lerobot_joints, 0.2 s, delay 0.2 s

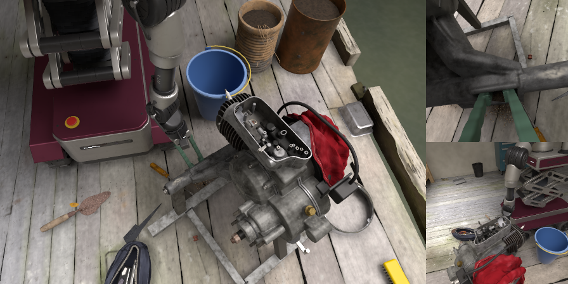R joints -40 105 -8 78 -6 -36 25, 470 302 226, 41 32 -85, 46 -88 -11, 17. Torso joints 16. Camera 888 230 1204, -45 12 -88, 20 98 4
{"j1.pos": -40.2, "j2.pos": 105.3, "j3.pos": -7.8, "j4.pos": 78.2, "j5.pos": -6.1, "j6.pos": -36.1, "j7.pos": 24.6, "grip.pos": 18, "t1.pos": 16.4}

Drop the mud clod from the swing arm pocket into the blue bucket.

{"j1.pos": -27.8, "j2.pos": 106.8, "j3.pos": -2.0, "j4.pos": 74.2, "j5.pos": -29.7, "j6.pos": -37.5, "j7.pos": 29.9, "grip.pos": 0, "t1.pos": 16.1}
